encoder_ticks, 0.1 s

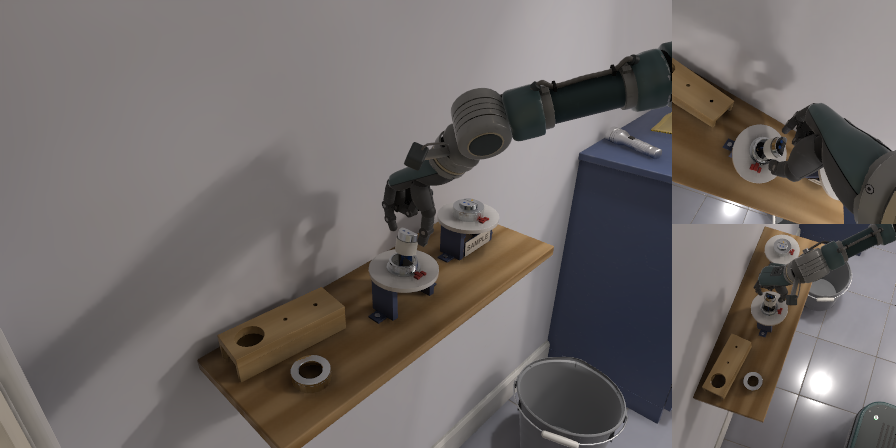R joints 106 44 -116 91 72 -48 59, 658 -164 138, 0 7 -100, 100 0 0, 31, tips 15 15 125, 15 79 126, 7 43 74, -10 41 66, -22 39 60. Torso joints 708. Camera 153 362 573, 69 -52 -50, -63 -77 -7
3253,2546,728,3082,2866,1497,2723,31,15,15,125,15,79,126,7,43,74,-10,41,66,-22,39,60,708

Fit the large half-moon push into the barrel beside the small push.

3253,2545,728,3082,2866,1496,2724,24,15,22,125,15,74,126,7,43,74,-10,41,66,-21,39,60,708
